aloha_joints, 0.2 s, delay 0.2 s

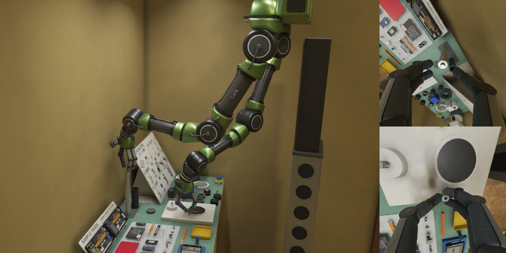R joints -54 15 55 -26 -48 -127, 376 142 835, -15 -5 -99, -95 -26 16, 2, tips 0 -9 143, 12 10 146, -12 9 145. L joints 1 22 78 20 -67 146, 651 203 1028, -4 2 -100, 87 -50 -5, 38, tips 0 28 146, 12 -27 147, -12 -27 147. Torso joints 832. Base. Camera -105 1579 1591, 31 -92 -23, -95 -32 3
[0.023, 0.376, 1.353, 0.350, -1.174, 2.552, 0.30, 0.000, 0.028, 0.146, 0.012, -0.027, 0.147, -0.012, -0.027, 0.147, -0.938, 0.256, 0.962, -0.455, -0.836, -2.225, 0.01, 0.000, -0.009, 0.143, 0.012, 0.010, 0.146, -0.012, 0.009, 0.145, 0.832, 0.000, 0.000, 0.000]

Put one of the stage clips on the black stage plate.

[0.023, 0.376, 1.354, 0.350, -1.174, 2.552, 0.30, 0.000, 0.028, 0.146, 0.012, -0.027, 0.147, -0.012, -0.027, 0.147, -0.936, 0.263, 0.940, -0.446, -0.815, -2.251, 0.00, 0.000, -0.001, 0.140, 0.012, 0.004, 0.143, -0.012, 0.003, 0.143, 0.832, 0.000, 0.000, 0.000]
